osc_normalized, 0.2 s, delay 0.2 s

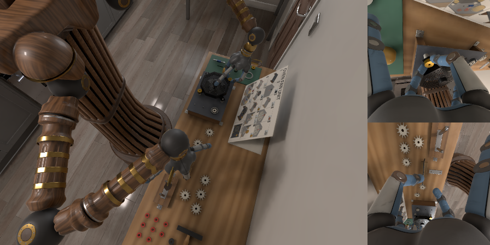R 494 -381 1136, 0 0 -100, -67 75 0, 40, tips 0 -30 179, 144 0 159, 0 30 179, -146 0 157. L 670 221 978, -22 -26 -94, 76 -64 0, 17, tips 0 18 178, 136 0 166, 0 -19 178, -137 0 165. Base. Camera 564 -538 1938, -10 39 -91, 98 22 -2

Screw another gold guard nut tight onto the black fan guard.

[0.003, 0.002, 0.000, 0.000, 0.000, 0.000, 0.59, 0.000, 0.000, 0.000, 0.000, 0.000, 0.000, 0.000, 0.000, 0.000, 0.000, 0.000, 0.000, 0.008, 0.000, 0.001, 0.000, -0.003, -0.156, 0.98, 0.000, 0.000, 0.000, -0.017, 0.000, 0.011, 0.000, 0.000, 0.000, 0.029, 0.000, 0.021, 0.000, 0.000, 0.000]
